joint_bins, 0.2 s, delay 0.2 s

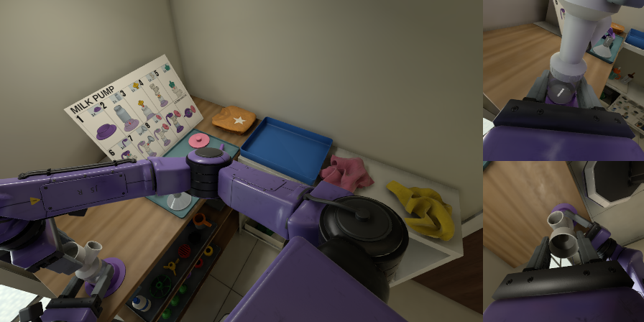R joints 74 -1 113 79 14 140 116, 471 81 923, 1 -1 -100, -99 12 -1, 50. L joints 97 49 35 123 -65 46 124, 470 84 802, 67 -67 -32, -71 -71 0, 53. Torso joints 689. Base. Camera 103 -56 1402, 45 -47 -76, -72 -69 0

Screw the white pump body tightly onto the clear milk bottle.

126 127 130 127 124 131 141 104 128 128 128 128 128 128 128 109 128 128 128 128
